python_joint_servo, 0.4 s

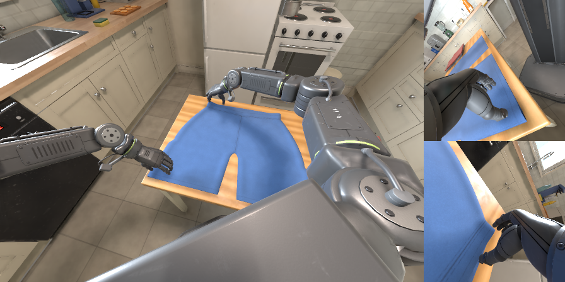R joints 80 45 -95 66 98 -37 -39, 667 -274 45, 20 -17 -97, 64 77 0, 63, tips 13 2 105, 18 76 106, 3 77 105, -10 77 102, -24 79 90. L joints 93 40 -116 107 124 -49 -76, 393 77 40, 0 0 -100, 52 86 0, 55, tips 13 -9 105, 17 -78 107, 4 -76 105, -10 -77 102, -24 -79 90. Torso joints 638. Base. Head -22 55. Camera 121 -27 537, 53 -21 -82, -37 -93 0
right.servo_j([1.391, 0.783, -1.659, 1.161, 1.704, -0.642, -0.680])
right.gripper.move(0.063)
right.move_thumb(0.013, 0.002, 0.105)
right.move_index(0.018, 0.076, 0.106)
right.move_middle(0.003, 0.077, 0.105)
right.move_ring(-0.010, 0.077, 0.102)
right.move_little(-0.024, 0.079, 0.090)
left.servo_j([1.623, 0.701, -2.028, 1.868, 2.173, -0.859, -1.322])
left.gripper.move(0.055)
left.move_thumb(0.013, -0.009, 0.105)
left.move_index(0.017, -0.078, 0.107)
left.move_middle(0.004, -0.076, 0.105)
left.move_ring(-0.010, -0.077, 0.102)
left.move_little(-0.024, -0.079, 0.090)
torso.move(0.638)
base.move(0.000, 0.000, 0.000)
head.move(-0.383, 0.960)

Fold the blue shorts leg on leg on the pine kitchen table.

right.servo_j([1.364, 0.772, -1.652, 1.142, 1.708, -0.625, -0.696])
right.gripper.move(0.052)
right.move_thumb(0.012, 0.003, 0.104)
right.move_index(0.018, 0.075, 0.105)
right.move_middle(0.002, 0.076, 0.105)
right.move_little(-0.023, 0.077, 0.091)
left.servo_j([1.594, 0.695, -2.031, 1.852, 2.156, -0.845, -1.334])
left.gripper.move(0.060)
left.move_thumb(0.013, -0.003, 0.104)
left.move_index(0.017, -0.076, 0.105)
left.move_middle(0.004, -0.075, 0.105)
left.move_ring(-0.010, -0.076, 0.102)
left.move_little(-0.023, -0.079, 0.091)
head.move(-0.381, 0.960)
